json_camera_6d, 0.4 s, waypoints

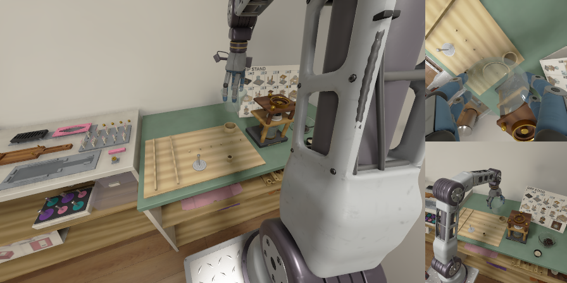R 88 -205 596, 0 73 68, 37 -63 68, 94, tips 19 -57 147, 18 53 147, -18 53 147, -18 -54 147. Head -18 43. Camera 1313, 0 -74 -68
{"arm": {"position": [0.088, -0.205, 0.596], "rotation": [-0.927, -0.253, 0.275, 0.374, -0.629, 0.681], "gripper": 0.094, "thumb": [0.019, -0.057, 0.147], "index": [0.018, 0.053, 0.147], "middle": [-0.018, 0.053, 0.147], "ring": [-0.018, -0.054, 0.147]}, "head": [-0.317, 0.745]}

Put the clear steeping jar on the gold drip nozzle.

{"arm": {"position": [0.224, -0.257, 0.555], "rotation": [-0.927, -0.250, 0.280, 0.375, -0.630, 0.680], "gripper": 0.079, "thumb": [0.019, -0.042, 0.148], "index": [0.018, 0.027, 0.146], "middle": [-0.018, 0.027, 0.146], "ring": [-0.018, -0.025, 0.146]}, "head": [-0.319, 0.744]}
